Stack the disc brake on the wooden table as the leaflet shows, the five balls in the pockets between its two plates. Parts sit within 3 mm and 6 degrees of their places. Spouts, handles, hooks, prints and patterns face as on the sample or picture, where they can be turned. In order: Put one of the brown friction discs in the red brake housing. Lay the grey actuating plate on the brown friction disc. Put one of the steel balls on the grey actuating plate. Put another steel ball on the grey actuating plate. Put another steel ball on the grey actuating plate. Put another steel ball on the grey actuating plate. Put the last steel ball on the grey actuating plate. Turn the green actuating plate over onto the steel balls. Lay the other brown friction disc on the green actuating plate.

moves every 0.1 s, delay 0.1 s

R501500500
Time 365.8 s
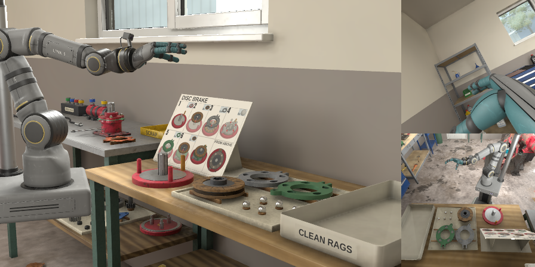C510 R487503575597513518522470407081t513490603i518589604m503590605e364496618

R501497500
R501490500e500491500
R501481499e500482500
R501475499e500475500
R501475499e500474500
R501479500e501476500
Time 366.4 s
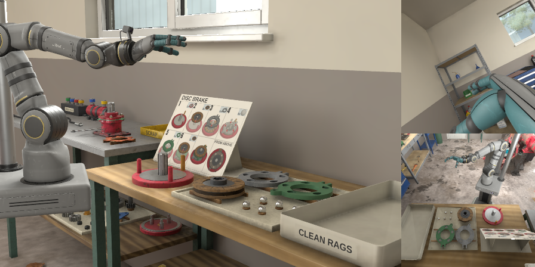C510 R487497575597513518522470407081t513490603i518589604m503590605e364491618

Re500484500
R502495500
hold
hold
hold
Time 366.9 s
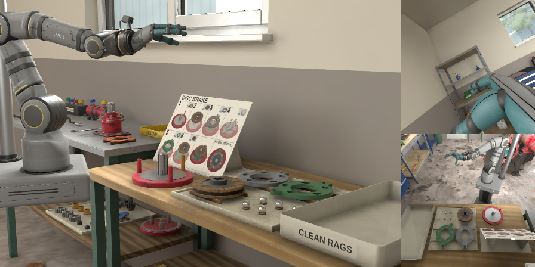C510 R487492575597513518522470407081t513490603i518589604m503590605e364485618

hold
B501494506
B504483516
R502501497 B508471528
B511460538
B514451547
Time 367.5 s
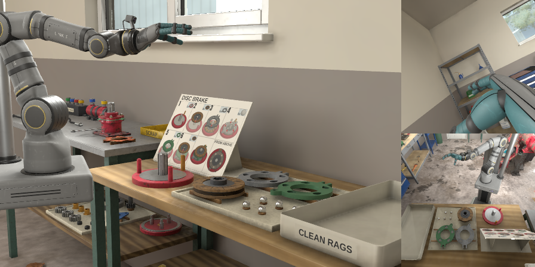C510 R492492574597513523526470408081t513490603i518589604m503590605e367485611

B516444554
B518441558
B518440559
B517442557
B516446553
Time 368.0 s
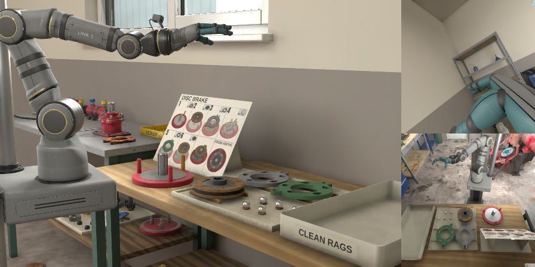C510 R514492572590513542544470415081t513490603i518589604m503590605e384485584

B514453546
B510463536
B506475525
B503487513
hold
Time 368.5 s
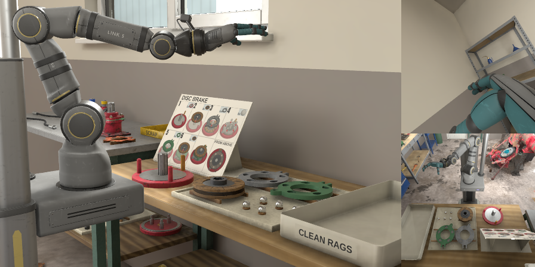C510 R532492574582513555556470423081t513490603i518589604m503590605e401485566

hold
hold
hold
hold
R502500500
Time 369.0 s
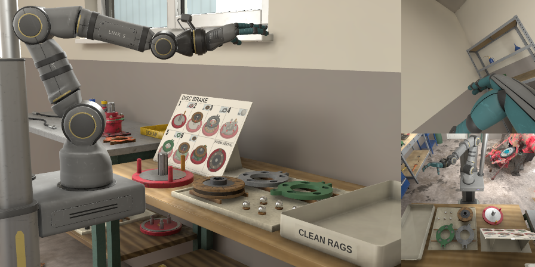C510 R532492575582513556557470423081t513490603i518589604m503590605e402485566

R505500500499500499500
R510501500496499499500
R517503500494499498500e519493502
R524505501491497497500e527490504
R530509504488496496500e536489505
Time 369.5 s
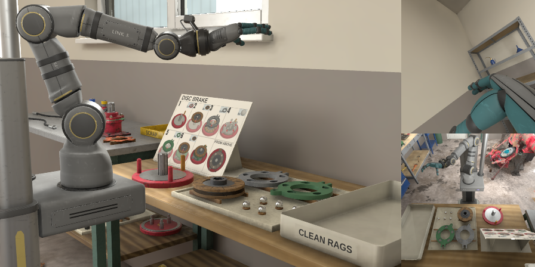C510 R535492575582514556557466425081t513490603i518589604m503590605e405484565

R535514508486493495500e544489504
R538522513484489495500e552491505
R539532520482484497500
R537545526481479499500
R532559531481474503500
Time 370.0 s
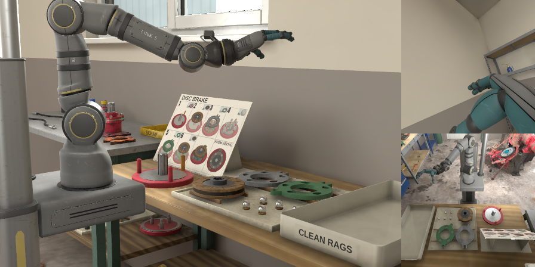C510 R549500579575521562562448442081t513490603i518589604m503590605e425480568

R524575535482469507500
R513587537482465512500
R500593540483462516500e566525513
R488590547484459518500e560530519
R478582555484456518500e554534527
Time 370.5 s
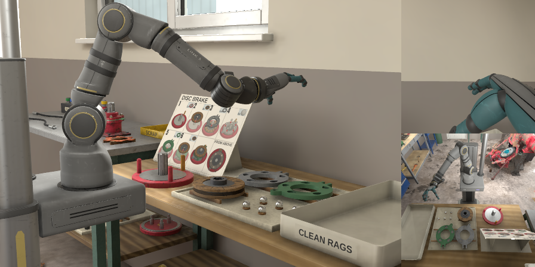C510 R557532595538547580584446492081t513490603i518589604m503590605e454485572

R470573558483454517500e546536532
R464566554483455517500e537537535
R460558544483459518500e528536535
R461550533483465517500e520532533
R465540522484472515500e513527528
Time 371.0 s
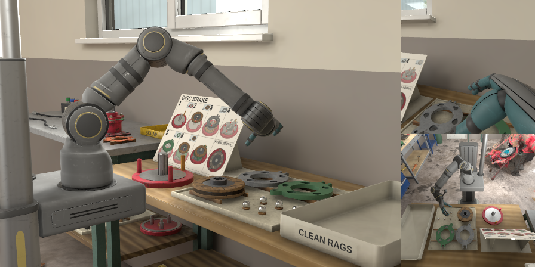C510 R542565617470567568577475558081t513490603i518589604m503590605e473500585

R473531514487479511500e509522522
R481520508491486508500
R490510504495492504500
hold
R499501500
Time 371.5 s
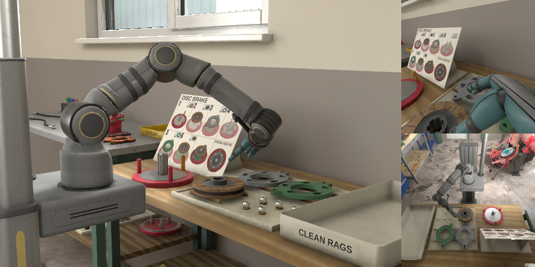C510 R530578623442570542558499582081t513490603i518589604m503590605e477509594

hold
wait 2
Rm500498500
Ri498500500m500484499
Ri496500500m500463488
Ri496500500m501453468
